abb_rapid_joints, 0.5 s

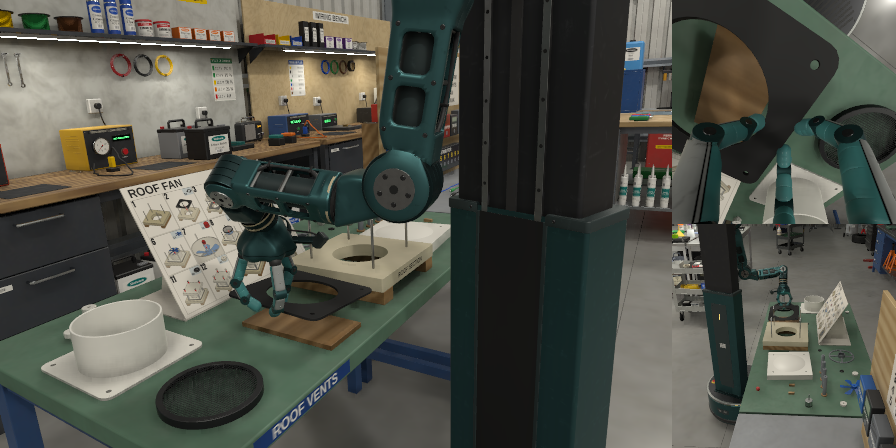R joints 58 2 95 -40 -100 -84, 182 -303 880, 2 -6 -100, 93 36 0, 36, tips 0 -34 152, 19 11 149, -19 11 149. Torso joints 818. Base. Camera 544 431 1233, -55 -79 -26, -81 58 -6
MoveAbsJ [58.3,1.9,95.3,-40.4,-99.7,-84.3], vmax, fine, tool0;
g_MoveTo 35.7;
Set_thumb [0.0,-33.7,152.4];
Set_index [19.4,11.2,149.1];
Set_middle [-19.4,11.2,149.1];
Set_torso [818.5];
Set_base [0.0,0.0,0.0];

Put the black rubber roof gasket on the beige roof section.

MoveAbsJ [65.5,-0.6,121.0,-44.7,-107.2,-102.1], vmax, fine, tool0;
g_MoveTo 20.7;
Set_thumb [0.0,-14.6,145.8];
Set_index [6.1,3.7,142.5];
Set_middle [-6.1,3.8,142.5];
